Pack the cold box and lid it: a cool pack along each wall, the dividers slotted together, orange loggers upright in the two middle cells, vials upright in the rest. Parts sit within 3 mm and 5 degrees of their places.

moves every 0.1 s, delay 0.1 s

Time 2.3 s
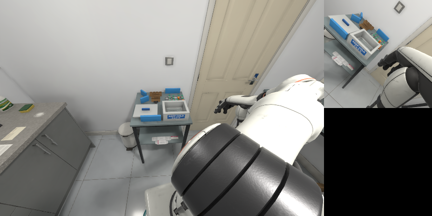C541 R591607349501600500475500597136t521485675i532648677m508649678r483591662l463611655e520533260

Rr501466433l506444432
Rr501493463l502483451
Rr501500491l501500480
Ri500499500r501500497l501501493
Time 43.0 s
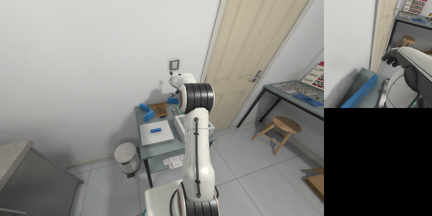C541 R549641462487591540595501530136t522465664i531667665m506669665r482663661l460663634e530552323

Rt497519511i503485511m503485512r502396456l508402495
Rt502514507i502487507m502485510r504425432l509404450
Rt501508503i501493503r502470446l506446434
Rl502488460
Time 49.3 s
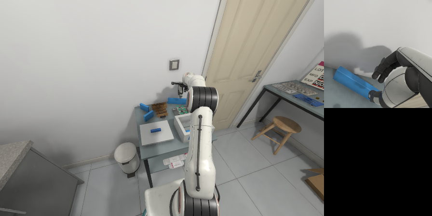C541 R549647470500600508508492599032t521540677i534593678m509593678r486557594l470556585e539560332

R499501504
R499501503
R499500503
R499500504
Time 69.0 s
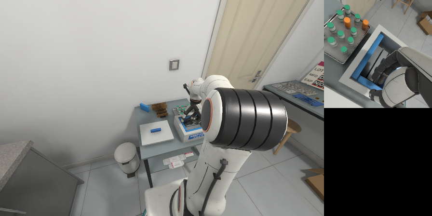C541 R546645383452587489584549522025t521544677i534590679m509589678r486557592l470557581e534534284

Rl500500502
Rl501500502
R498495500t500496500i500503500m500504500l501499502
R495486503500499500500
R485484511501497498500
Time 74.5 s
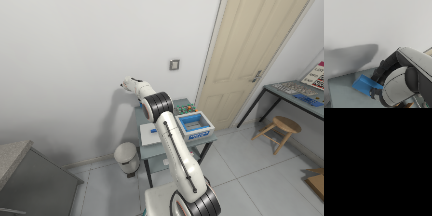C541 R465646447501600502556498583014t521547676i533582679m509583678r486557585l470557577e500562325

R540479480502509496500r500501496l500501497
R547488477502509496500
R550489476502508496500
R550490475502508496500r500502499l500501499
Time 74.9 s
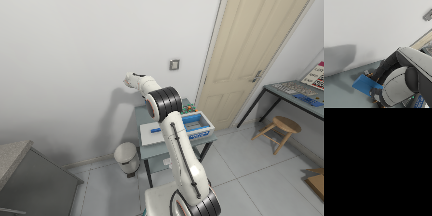C541 R482638438507600505566492575014t521547676i533582679m509583678r486558581l469559573e507551316

R550490475501508496500
R550490475501508496500
R550491476501508495500t504525492i498485495r499502499
R550491475502508495500
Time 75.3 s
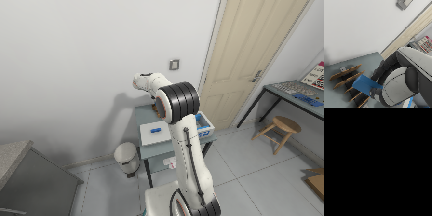C541 R503634428512599508573486567014t521547676i533582679m509583678r486560580l469560573e515543306

R550491475502508496500
R549490475501508496500
R550490475501508496500
R549491476502508496500
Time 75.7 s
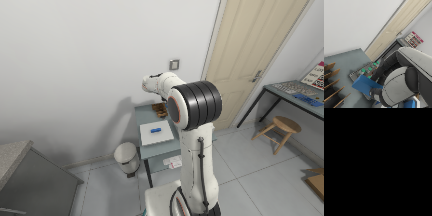C541 R524630418518598509579480557014t521547677i535581679m509583678r486561580l469560573e522537296

R549491475502508495500
R549491475502508495500
R549491476502508496500
R550491475502508496500
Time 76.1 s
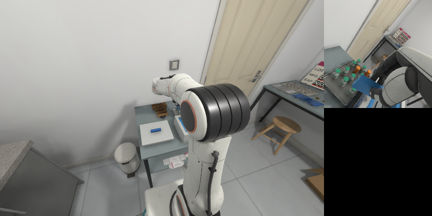C541 R542626409523597510584475549014t521547677i535581679m509583678r486561580l469560573e526535288

R549491475501508495500
R548491476502509495500
R547494477502509495500
R541506479502509495500
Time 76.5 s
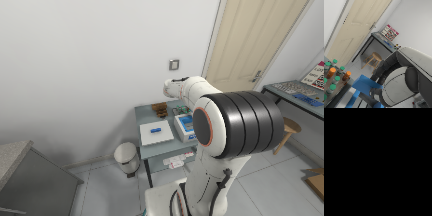C541 R566622397530595511588468536014t521547677i535581679m509583678r486561580l469560573e530533278

R532519484502508496500
R519525491502506496500
R507523496501505497500
R501514498500503498500
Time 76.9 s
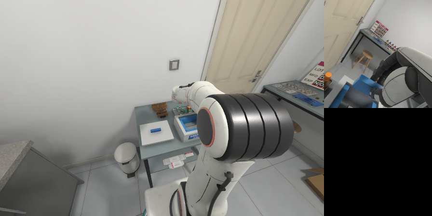C541 R577630392535593510589463526014t521547677i535581679m509583678r486561580l469560573e531533282

R500505499
hold
hold
hold
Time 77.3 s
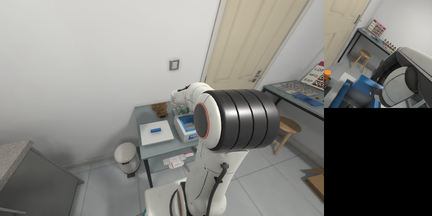C541 R577633391537593509589462525014t521547677i535581679m509583678r486561580l469560573e531534283

hold
hold
R499500499
hold
Rt505526492i496485494m499489495
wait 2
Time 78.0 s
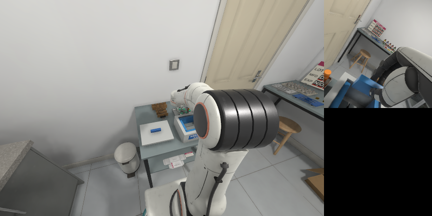C541 R577633391537593509589462525014t522547677i534581679m509583678r486561580l469560573e531534283

R500499499501502499500
R500501499502504499500
R500512499
R501523499501501500500
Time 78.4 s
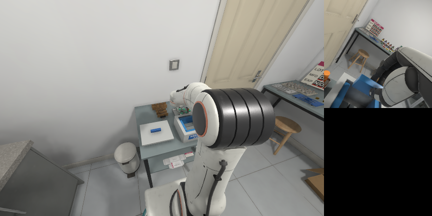C541 R577635391538592510590461521014t522547677i534582679m509583678r486561580l469560573e530534285

R501528499
R501526499
R501523499
R501522499
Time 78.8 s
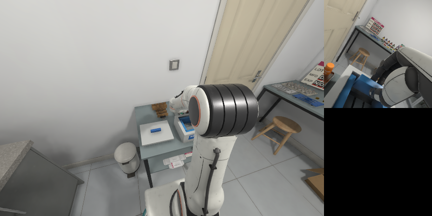C541 R578647391538592510590461520014t522547677i534582679m509583678r486561580l469560573e530536292

R501517499
R501512499t503519494i498488496m499492497
R501507500t501507499i499496499m500497499
R501504500t500499500i500501500m500501500
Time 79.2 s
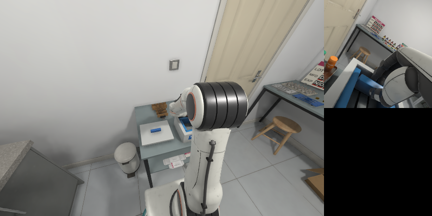C541 R578653391538592510590461521015t522546677i534582679m509583678r486561580l469560573e530537297

Rt500499500i500501500m500501500
R500499499t500499500i500502500m500502500
R498498498500500499500t501499500i500503500m500503500
R496497497501500497500t501496500i500507500m500507500r500499502l500499502
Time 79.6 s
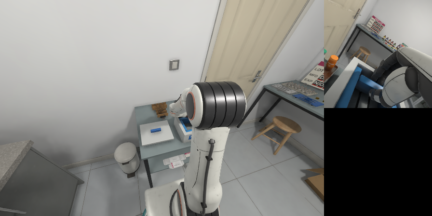C541 R578653391538592510589460521020t521544677i534584679m509585678r486561580l469560573e529537297

R496495497502500492500t500497499i500506499r500500505l500500504
R499493498503500488500m500503499r500498505l500498505
R503494501504500487500r500497509l502497508
R507495502503500488500t500501500r500498507l502496505
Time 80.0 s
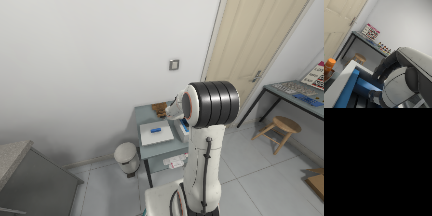C541 R578650391552585514583447519028t521540676i534590678m509590677r486559586l469557578e527539300

R508496502502500493500r500501505l501500504
R509495501r500500503l500500503
R507490500499501505500t500501500m500500501r500500503
R504485500497500510500t500502500r500499502
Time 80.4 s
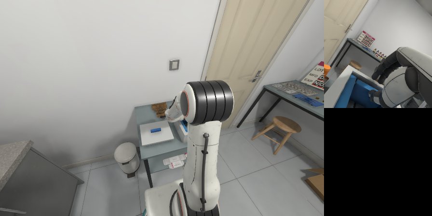C541 R581648392556582515580442518027t522541677i534590678m509590677r486558592l469556583e527539302

R502487500498500508500r500499502l501499501
Rr500499501
hold
hold
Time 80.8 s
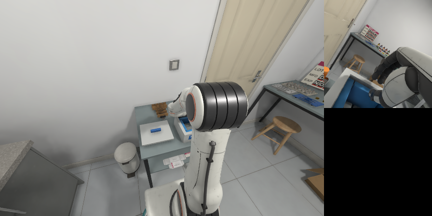C541 R581645392548587513585450519025t522543677i534590678m509590678r486557594l470555585e529537296

R497490501500499500500t500502500i500498500m500497500
R493482505499497501500t500505500i500496500m500494500
R483486514495491505500i500496500
R473496524491484508500t499501500i500499500m500499499
